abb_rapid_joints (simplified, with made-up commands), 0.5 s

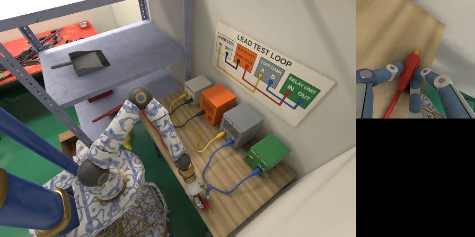R joints -27 61 -55 127 67 6 107, 389 -283 820, 0 -64 -77, -100 -1 1, 12, tips 0 -31 146, 5 2 147, -5 2 147. Torso joints 528. Base. Camera 247 -379 1708, 29 54 -79, 85 -52 -5
MoveAbsJ [-27.2,60.8,-54.7,127.2,67.1,6.0,106.8], v10, fine, tool0;
g_MoveTo 11.6;
Set_thumb [0.0,-30.7,146.0];
Set_index [5.0,1.7,147.3];
Set_middle [-5.1,1.8,147.0];
Set_torso [528.1];
Set_base [0.0,0.0,0.0];

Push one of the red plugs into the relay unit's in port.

MoveAbsJ [-33.7,64.1,-65.4,124.9,62.4,17.1,111.6], v100, fine, tool0;
g_MoveTo 33.8;
Set_thumb [0.0,1.5,129.8];
Set_index [-34.0,-19.5,106.2];
Set_middle [33.3,-19.4,107.0];
